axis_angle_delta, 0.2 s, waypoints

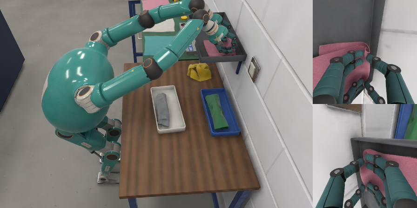R 758 -63 356, 71 4 -70, -70 0 -71, 1, tips 0 -10 145, 12 9 146, -12 8 146. L 759 35 355, 71 -5 -71, 71 -1 71, 5, tips 0 11 144, 12 -11 146, -12 -11 146. Base. Camera 344 -1033 1045, 4 68 -74, 100 -6 -1

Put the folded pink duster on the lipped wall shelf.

right position: 0.2 -0.1 0.2; gripper: 1.5; thumb: 0.0 -0.6 0.1; index: 0.0 0.6 0.1; middle: 0.0 0.6 0.1
left position: 0.2 0.0 0.2; gripper: 1.9; thumb: 0.0 0.6 0.1; index: 0.0 -0.6 0.1; middle: 0.0 -0.6 0.1
base: 0.0 0.0 0.0
